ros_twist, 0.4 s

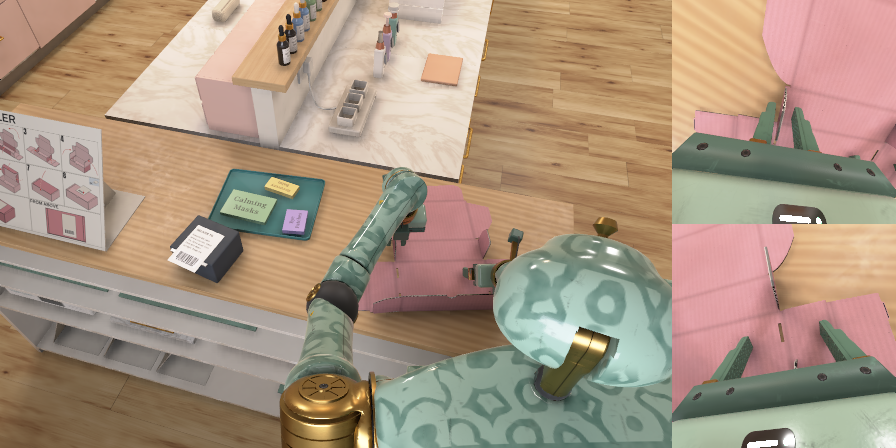R 539 -123 18, 63 0 -78, 0 -100 0, 94. L 616 86 45, 16 0 -99, 0 -100 0, 24. Base. Camera -141 220 1007, 64 1 -76, -1 -100 -2

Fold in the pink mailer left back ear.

right_twist: {linear: {x: 0.000, y: 0.000, z: 0.000}, angular: {x: 0.00, y: 0.00, z: 0.00}}
right_gripper: {position: 0.095}
left_twist: {linear: {x: 0.029, y: -0.001, z: 0.000}, angular: {x: 0.01, y: 0.00, z: 0.00}}
left_gripper: {position: 0.016}
cmd_vel: {linear: {x: 0.000, y: 0.000}, angular: {z: 0.000}}
